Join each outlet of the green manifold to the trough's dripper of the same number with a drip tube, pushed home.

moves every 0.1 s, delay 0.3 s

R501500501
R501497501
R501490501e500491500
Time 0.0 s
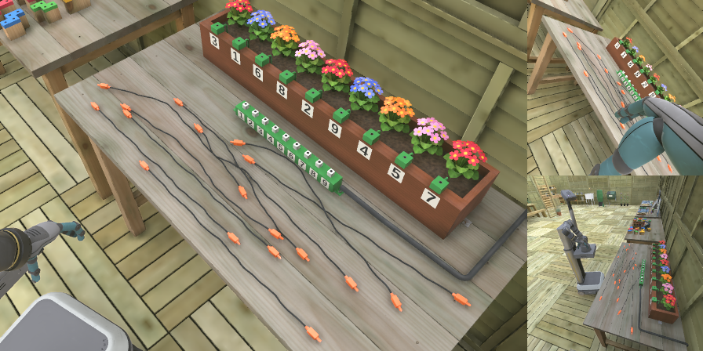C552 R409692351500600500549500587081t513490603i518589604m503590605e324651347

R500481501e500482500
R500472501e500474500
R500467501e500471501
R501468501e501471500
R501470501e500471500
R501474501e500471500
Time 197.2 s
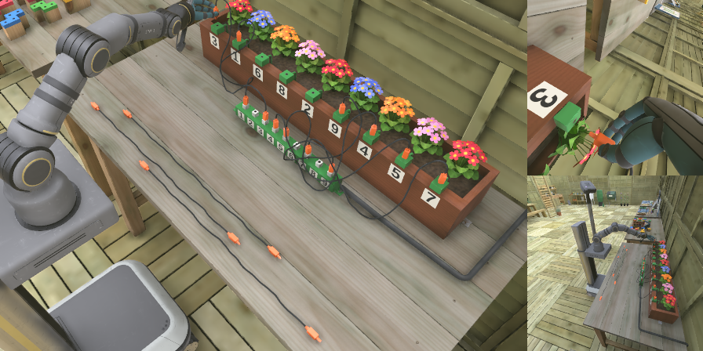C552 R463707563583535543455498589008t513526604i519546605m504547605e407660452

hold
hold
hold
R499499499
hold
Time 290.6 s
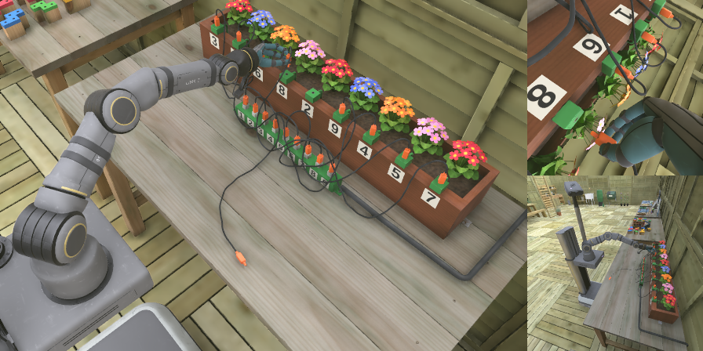C552 R515708509595530513487500599009t513527604i518548606m504549605e426671420

R499508499502500499500e503501499
R498517499503500499500
R499519499503500499500
R499516499
R500513499503500500500
R500511499503500501500
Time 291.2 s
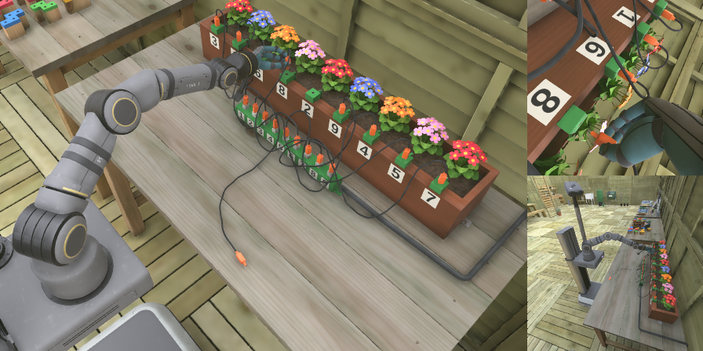C552 R515711508595529513487498599009t512527604i518548606m504549605e426671420

R501508499503500501500
Rt502510497i499492497m500496498
Rt503511497
Rt503513496i499491496m500495497
Rt503515495i499490496m500495497
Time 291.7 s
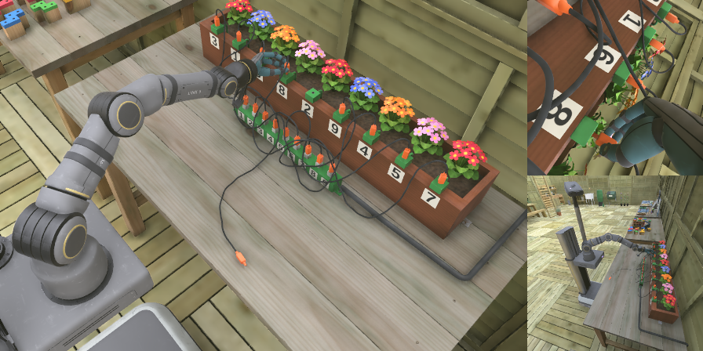C552 R515715509595528514487495599009t512528604i518548606m504550605e427673420

R500502499
Rm500495498
Rt504516495
hold
R501503500t504521492i499486494m500493497
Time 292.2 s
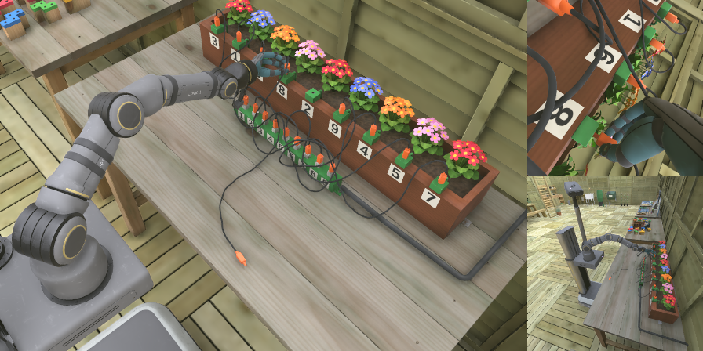C552 R515715508595528515487494599008t512527604i517548605m504549604e427673420

R502505500503500501500t505528487i499482491m501491495
R503508499505500501500i500481491m501490495
R503512498506500501500t506529486i500481491
R503514497505500501500
R503515497
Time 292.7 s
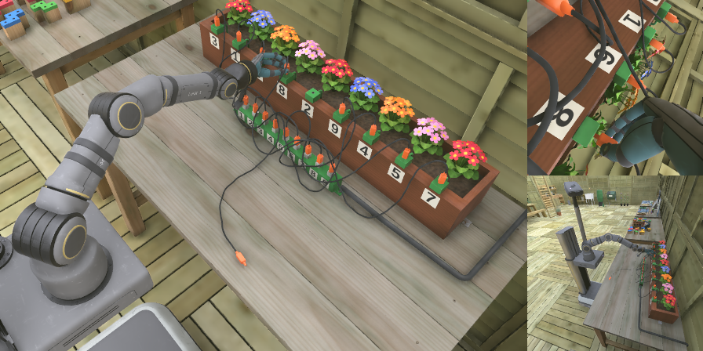C552 R515716508595528515487493599007t511528604i517547605m504549604e427673420

R504516496502500501500
R505514495502500501500
R505515494t509527487m500488494
R505514493t507527487m500490496
R505511494
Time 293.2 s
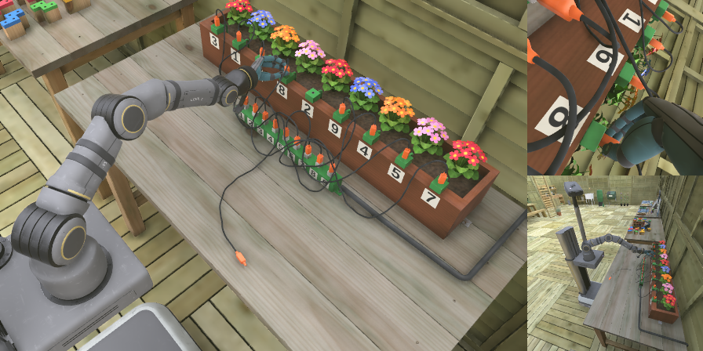C552 R515718508595527517486486598007t509529603i517548605m504550604e429675419

R503504498497501502500
R502498502494501501500
R501496503490501500500
R500495503490500499500
hold
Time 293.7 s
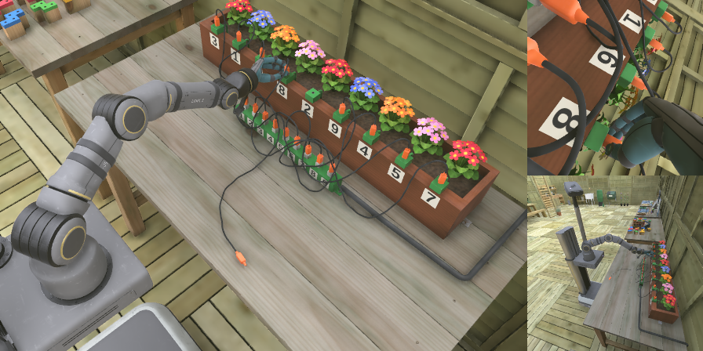C552 R515719508595527518486485598007t506532602i517550606m504552605e430675419

R501496501496500500500
R501497501
hold
hold
Rt505527487m500491496
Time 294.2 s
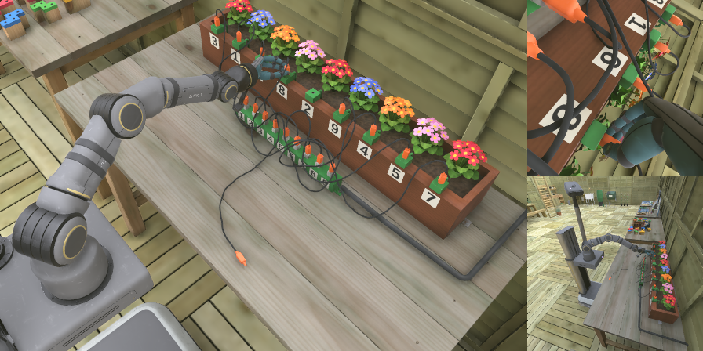C552 R515718508595528514487495599007t509530603i517549606m504551605e428674420

Rt503517494i500488495m500494498
Rt501503499i500498499m500499499
Rt500499500i500501500m500501500
Rt500499500i499502500m500502500
Rt500499500i500502500m500502500
Rt500499500i500503500m500503500
Rt501494500i500508500m500507500
